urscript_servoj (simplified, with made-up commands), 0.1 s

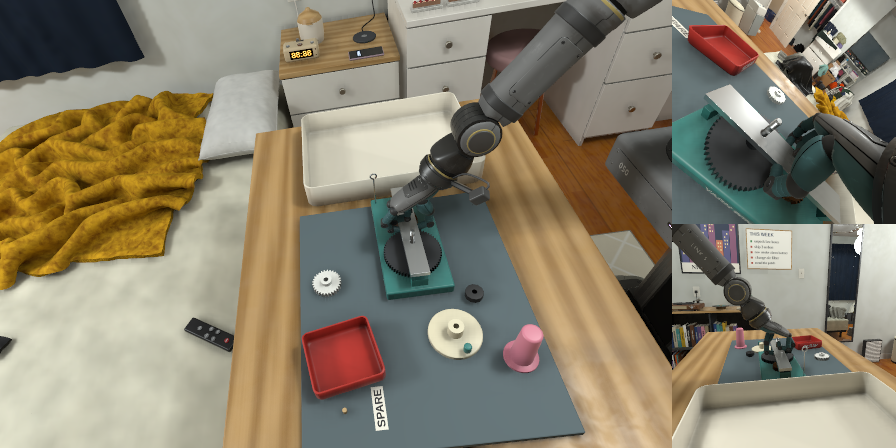R joints 6 38 6 101 3 4 -4, 582 15 56, 0 6 -100, 100 -1 0, 15, tips 14 19 90, 14 57 91, 5 37 57. Torso joints 545. Base. Camera 669 484 634, 6 -66 -75, -99 7 -14
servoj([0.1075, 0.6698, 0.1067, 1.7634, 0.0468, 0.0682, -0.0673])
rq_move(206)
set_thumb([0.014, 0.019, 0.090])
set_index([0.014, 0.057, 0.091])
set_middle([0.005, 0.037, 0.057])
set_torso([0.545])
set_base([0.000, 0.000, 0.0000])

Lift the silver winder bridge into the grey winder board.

servoj([0.2616, 0.6455, 0.2580, 1.7668, 0.0557, 0.1045, -0.1117])
rq_move(254)
set_thumb([0.015, 0.032, 0.086])
set_index([0.016, 0.044, 0.085])
set_middle([0.005, 0.037, 0.056])
set_base([0.000, 0.000, 0.0004])
